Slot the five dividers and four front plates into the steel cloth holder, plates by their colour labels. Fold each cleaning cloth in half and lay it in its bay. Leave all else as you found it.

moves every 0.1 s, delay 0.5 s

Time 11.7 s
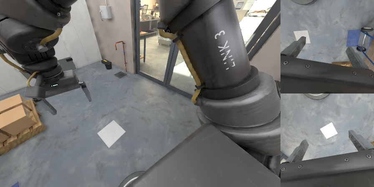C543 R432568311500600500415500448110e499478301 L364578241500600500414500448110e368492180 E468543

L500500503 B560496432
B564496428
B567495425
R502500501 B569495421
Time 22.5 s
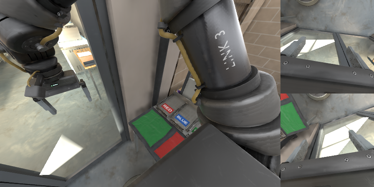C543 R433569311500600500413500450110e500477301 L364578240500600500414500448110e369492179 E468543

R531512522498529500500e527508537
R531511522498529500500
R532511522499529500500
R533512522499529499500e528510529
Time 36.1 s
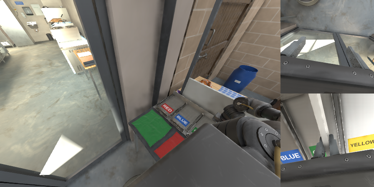C543 R639669344509599506560500420011e640572288 L364578240500600500414500448110e368492179 E468543

R472498536e472463562
R468500541e465476558
R468499542e465489547
R470499540e469501537 Le500502500
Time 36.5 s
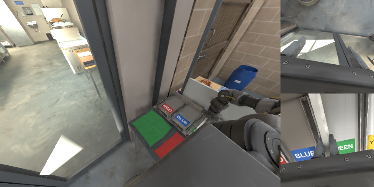C543 R629669358508599506560500420011e636567305 L364577240500600500414500448110e368491179 E468543

R471499538e470507531
R475500532e474510524
R479499528e478510519
R485498520e485508512
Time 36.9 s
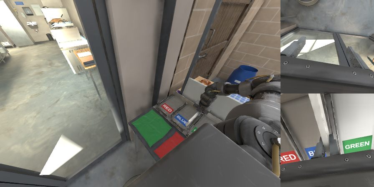C543 R618668374508599506560500420011e622555330 L364577240500600500414500448110e369492179 E468543

R489498514
R495499507
hold
hold
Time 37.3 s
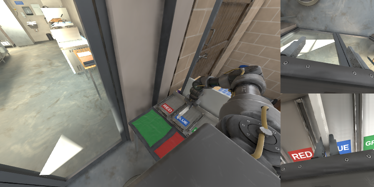C543 R606669389508599506560500420011e611559341 L364577240500600500414500448110e368492179 E468543

hold
hold
R499499500
hold
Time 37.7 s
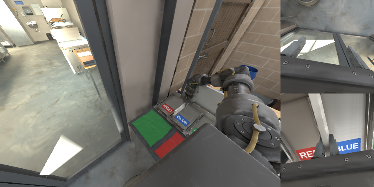C543 R602669395508599506560500420011e608561343 L364577240500600500414500448110e368492179 E468543

R499498500
hold
hold
hold
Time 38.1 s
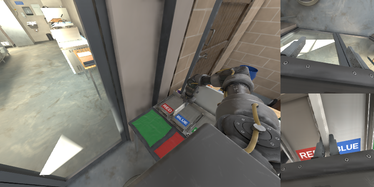C543 R602669395508599506560500420011e608561344 L364577240500600500414500448110e368492179 E468543

hold
B509500503
B524500507
B538500512
B547501514
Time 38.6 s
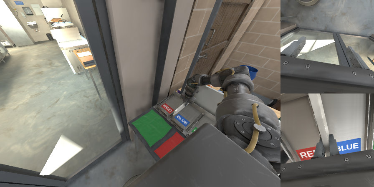C543 R602669395508599506560500420011e608561344 L364577240500600500414500448110e368492179 E468543

B547501515
B539500511
B522500505
hold
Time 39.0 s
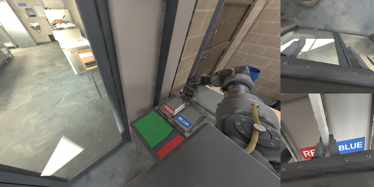C542 R601668396508599507560501420011e606561346 L363577241499600501414500448110e366492181 E468543

hold
hold
hold
hold
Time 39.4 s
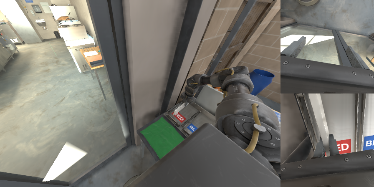C543 R603669393509599505560498420011e610561340 L364578240501600499414500448110e371492176 E468543

hold
hold
hold
hold
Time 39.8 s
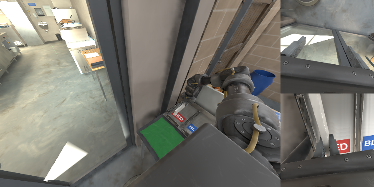C542 R601668396508599507560501420011e606561346 L363577241499600501414500448110e366492182 E468543

hold
R497499504
R494500510500501500500
R492500516500502500500
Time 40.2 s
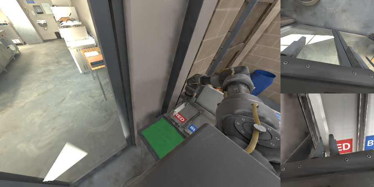C543 R602669394509599506560500420011e608561343 L364578240500600500414500448110e369492178 E468543

R491499519500502500500
R490499521500502500500
R489501522500503500500
R492509517
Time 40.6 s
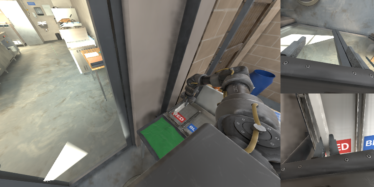C543 R601668396508599506560500420011e607561345 L364577240500600500414500448110e368492179 E468543

R495516510
R499516504
R500511500
R501505499
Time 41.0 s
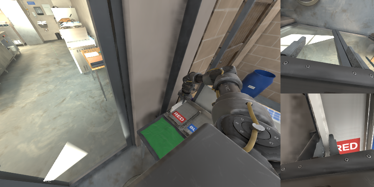C543 R597669405508600506557500418011e597564351 L364577240500600500414500448110e368492179 E468543

hold
hold
hold
R499501500
